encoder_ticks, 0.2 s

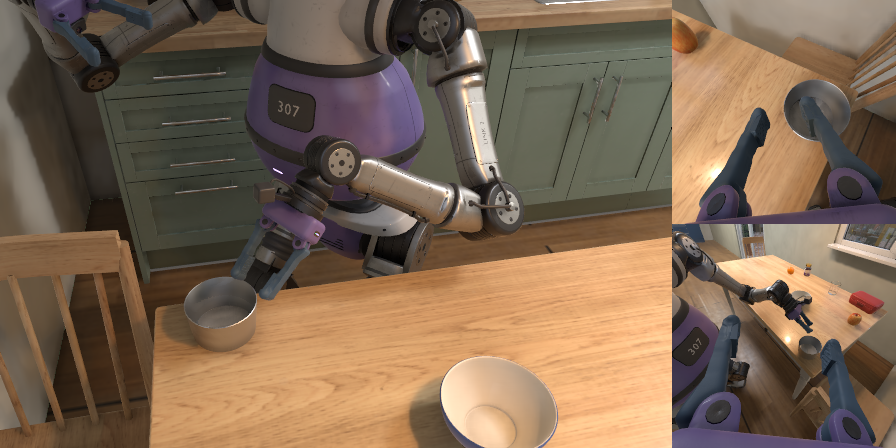R joints 58 30 -23 101 -66 84 -22, 459 -96 388, -11 94 -31, 98 5 -19, 100. L joints 25 34 -26 120 -157 77 39, 552 221 120, 74 -15 -65, -7 -99 14, 40. Torso joints 186. Camera 1017 657 711, -67 -43 -61, -55 84 1
2711,2394,1790,3199,1295,2999,1801,100,2329,2436,1747,3412,263,2926,2493,40,186

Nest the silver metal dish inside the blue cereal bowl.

2711,2394,1790,3199,1295,2999,1801,100,2316,2425,1734,3373,243,2882,2486,31,185
